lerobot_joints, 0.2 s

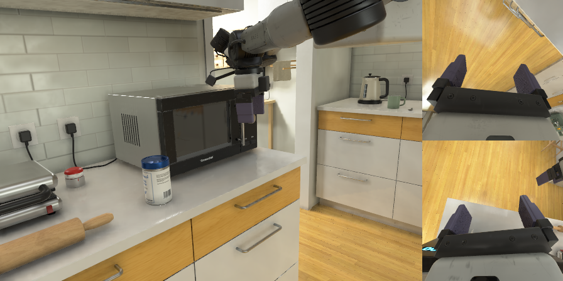R joints 2 66 -10 133 119 -85 81, 266 -253 368, -38 71 -59, 65 66 37, 94. L joints 72 28 -95 117 73 -85 53, 384 59 258, -6 -1 -100, -60 -80 4, 94. Torso joints 711. Base. Camera 667 807 390, -22 -95 -24, -97 23 -5
{"right_j1.pos": 2.4, "right_j2.pos": 66.0, "right_j3.pos": -9.8, "right_j4.pos": 132.9, "right_j5.pos": 119.0, "right_j6.pos": -84.8, "right_j7.pos": 80.5, "right_grip.pos": 100, "left_j1.pos": 72.2, "left_j2.pos": 28.4, "left_j3.pos": -95.0, "left_j4.pos": 117.4, "left_j5.pos": 73.1, "left_j6.pos": -85.0, "left_j7.pos": 53.1, "left_grip.pos": 100, "t1.pos": 711.4, "forward.pos": 0.0, "left.pos": 0.0, "turn_left.pos": 0.0}

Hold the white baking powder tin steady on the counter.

{"right_j1.pos": 2.5, "right_j2.pos": 65.9, "right_j3.pos": -10.1, "right_j4.pos": 132.9, "right_j5.pos": 118.9, "right_j6.pos": -84.9, "right_j7.pos": 80.6, "right_grip.pos": 100, "left_j1.pos": 72.2, "left_j2.pos": 28.5, "left_j3.pos": -95.1, "left_j4.pos": 117.6, "left_j5.pos": 73.1, "left_j6.pos": -85.0, "left_j7.pos": 53.2, "left_grip.pos": 100, "t1.pos": 711.4, "forward.pos": 54.6, "left.pos": 30.6, "turn_left.pos": -6.9}
